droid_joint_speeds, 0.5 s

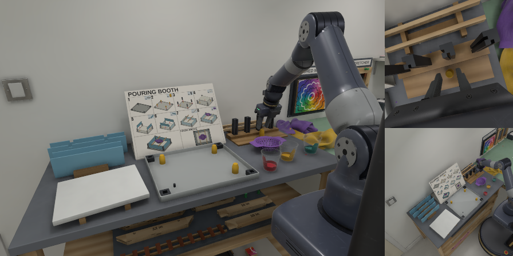R joints 17 50 70 8 41 -22, 647 -160 63, 33 -1 -94, 0 -100 0, 36. Torso joints 499. Base. Camera -234 516 443, 89 -31 -34, -35 -94 -4

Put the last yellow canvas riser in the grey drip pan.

[0.01, 0.06, 0.03, 0.04, -0.09, -0.04, 0.67, 0.000, 0.000, 0.000, 0.000]
